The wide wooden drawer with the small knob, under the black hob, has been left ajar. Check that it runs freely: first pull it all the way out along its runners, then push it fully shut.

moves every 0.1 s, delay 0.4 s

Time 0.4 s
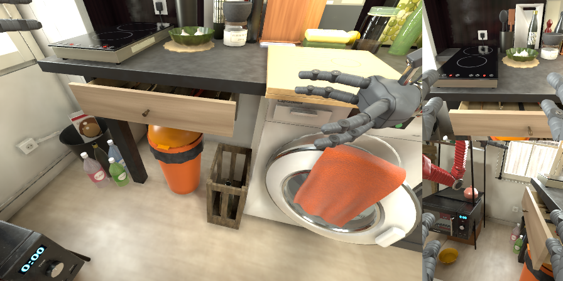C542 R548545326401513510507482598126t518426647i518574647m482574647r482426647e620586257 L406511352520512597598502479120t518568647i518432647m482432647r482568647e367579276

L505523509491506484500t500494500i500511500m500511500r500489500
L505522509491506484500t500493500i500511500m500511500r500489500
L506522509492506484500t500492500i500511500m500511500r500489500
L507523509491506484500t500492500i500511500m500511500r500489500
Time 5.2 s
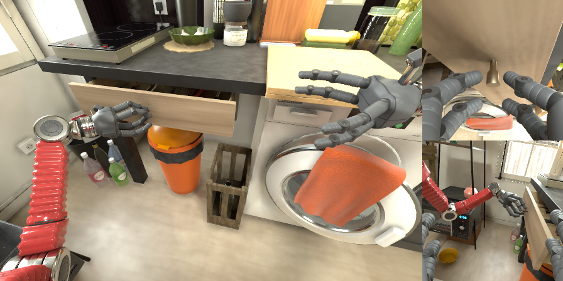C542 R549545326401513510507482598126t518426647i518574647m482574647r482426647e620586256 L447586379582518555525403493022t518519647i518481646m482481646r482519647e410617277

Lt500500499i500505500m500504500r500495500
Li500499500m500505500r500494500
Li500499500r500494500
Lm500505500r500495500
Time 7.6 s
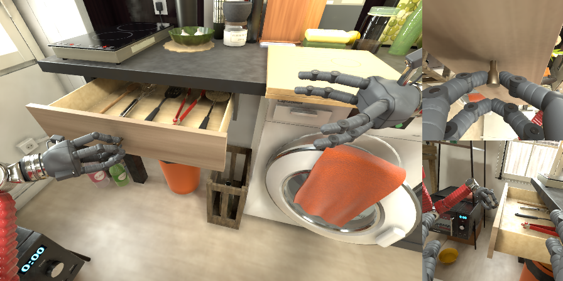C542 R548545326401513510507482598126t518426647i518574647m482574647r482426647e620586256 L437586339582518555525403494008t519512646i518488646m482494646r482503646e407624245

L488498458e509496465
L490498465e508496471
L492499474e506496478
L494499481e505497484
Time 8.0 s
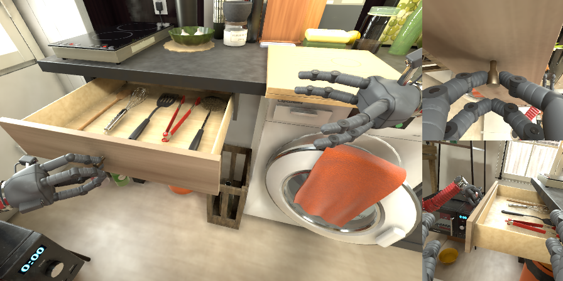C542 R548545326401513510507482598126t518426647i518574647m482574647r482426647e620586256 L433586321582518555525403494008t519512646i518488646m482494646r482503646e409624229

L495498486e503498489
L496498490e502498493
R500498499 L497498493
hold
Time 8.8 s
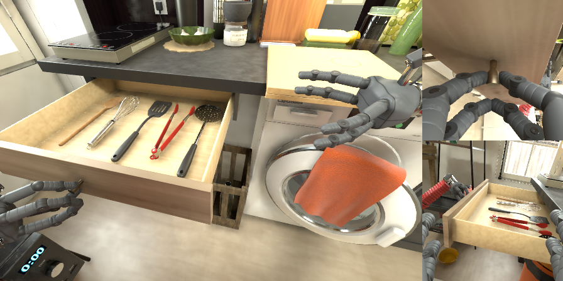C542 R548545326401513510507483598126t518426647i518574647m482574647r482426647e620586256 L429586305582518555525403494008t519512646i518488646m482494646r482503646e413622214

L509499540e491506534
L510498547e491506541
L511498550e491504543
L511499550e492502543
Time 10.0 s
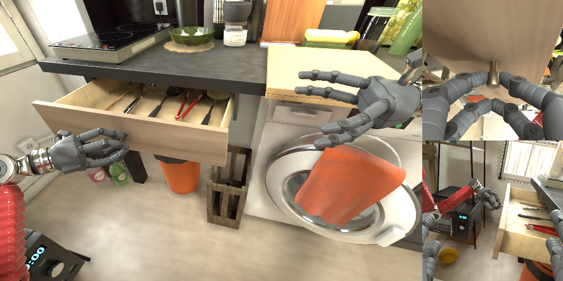C542 R548545326401513510507482598126t518426647i518574647m482574647r482426647e620586256 L440586349582518554525403493008t518512646i518488646m482494646r482503646e407623250

L511499551e508487541
L511499547e508486537
L510498543e509486534
L507498535
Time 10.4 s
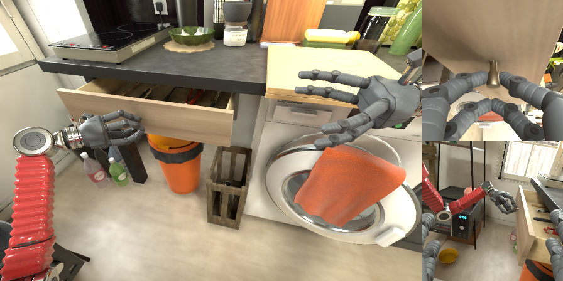C542 R548545326401513510507482598126t518426647i518574647m482574647r482426647e620586257 L445586370582517554525403493008t518512646i518488646m482494646r482503646e408620268

L506499528
L504499520
L502499514
L501499508
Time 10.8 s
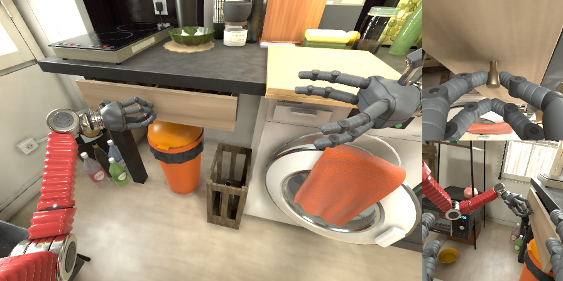C542 R548545326401513510507482598126t518426647i518574647m482574647r482426647e620586256 L450586389582518554525403493008t518512646i518488646m482494646r482503646e411614283

L500498505
L500499503
L499499502
L499499501
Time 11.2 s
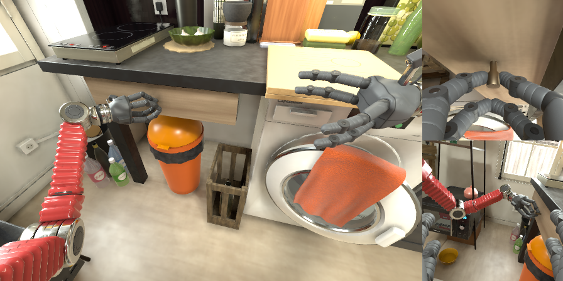C542 R548545326401513510507482598126t518426647i518574647m482574647r482426647e620586256 L452586397582517554525403493008t518512646i518488646m482494646r482503646e413610291

L499499501
hold
L499499501
hold
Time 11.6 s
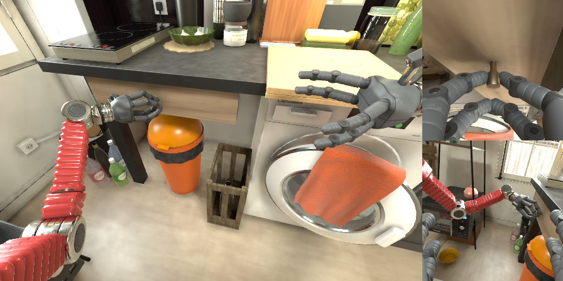C542 R548545326401513510507482598126t518426647i518574647m482574647r482426647e620586257 L452586398582518555525403493008t518512646i518488646m482494646r482503646e414610292

L499499501
hold
L499499501
hold
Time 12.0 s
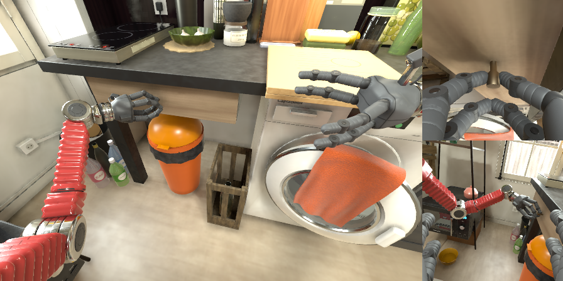C542 R548545326401513510507482598126t518426647i518574647m482574647r482426647e620586257 L452586399582518555525403493008t518512646i518488646m482494646r482503646e414609292

hold
L499499500t500480490i500529484m500528483r500471481
Lt500493497i500511496m500510495r500489495
L499499499t500501500i500500501m500500501r500500501
L499498498i500499500m500499500r500501500
L498498497
L497498495t500500499i500500499m500500499r500500499
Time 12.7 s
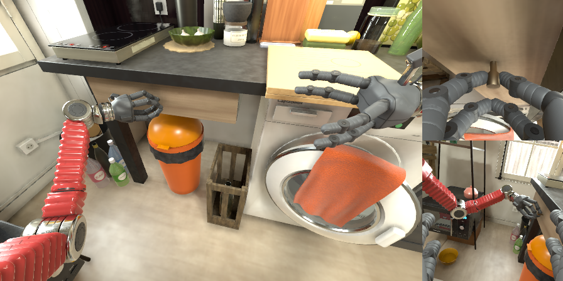C542 R548545326401513510507482598126t518426647i518574647m482574647r482426647e620586257 L452586399582518555525403493008t518513646i518488646m482494646r482504646e414609293

L493497491t500502499i500498499m500498499r500502499
L490497487t500507500i500493500m500492500r500508500
L485496481t500511501i500490500m500487500r500514500
L481495476t500512501i500488501m500485501r500518501
L477493471t500511500i500488500m500486500r500517500
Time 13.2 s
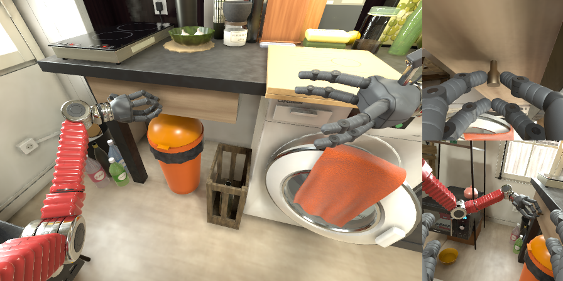C542 R548545326401513510507482598126t518426647i518574647m482574647r482426647e620586256 L451586398582518555525403493013t518515646i518486646m482492646r482506647e414610292

L475494468t500511500i500488500m500487500r500515500
L475494468t500511500i500488500m500487500r500513499
L477494471m500490500r500510500
L480495474t500503500i500496500
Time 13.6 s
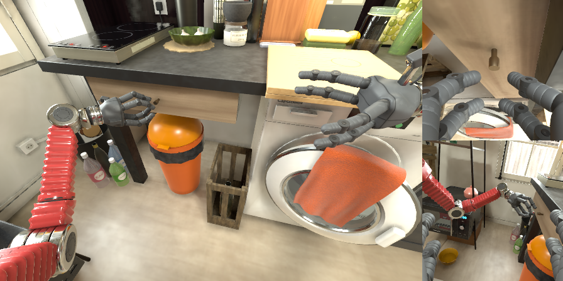C542 R548545326401513510507482598126t518426647i518574647m482574647r482426647e620586256 L445585391582518555525403494033t518526647i518477646m482480646r482518647e410612286

L484495479t500499500
L489496486r500501500
L492497491e499501496
L496498495
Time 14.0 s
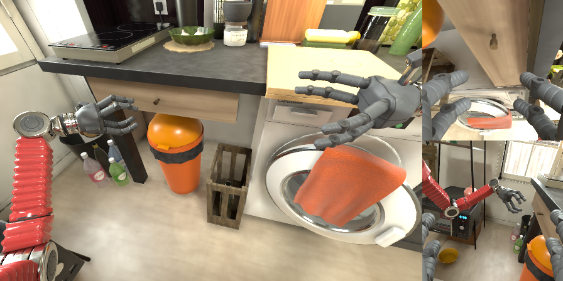C542 R548545326401513510507482598126t518426647i518574647m482574647r482426647e620586256 L435583378581518555525403494060t518539647i518463647m482465647r482535647e403614277

hold
hold
hold
hold
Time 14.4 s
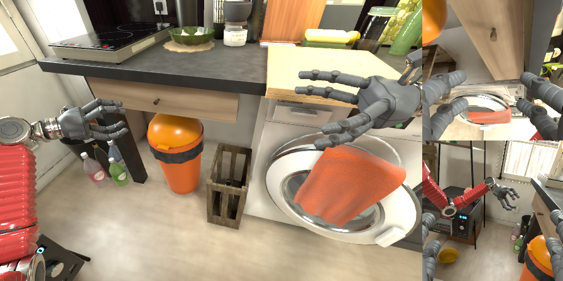C542 R548545326401513510507482598126t518426647i518574647m482574647r482426647e620586256 L430582372582518555525403494060t518538647i518462647m482462646r482538647e401615272

hold
hold
hold
hold
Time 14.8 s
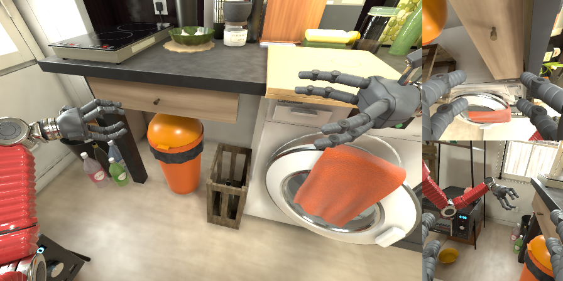C542 R548545326401513510507482598126t518426647i518574647m482574647r482426647e620586256 L429582371582518555525403494060t518538647i518462647m482462646r482538647e401615272

hold
hold
hold
hold
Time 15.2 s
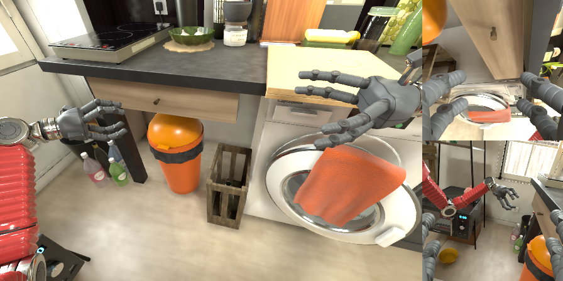C542 R548545326401513510507482598126t518426647i518574647m482574647r482426647e620586256 L429582371582518555525403494060t518538647i518462647m482462646r482538647e401615272

done
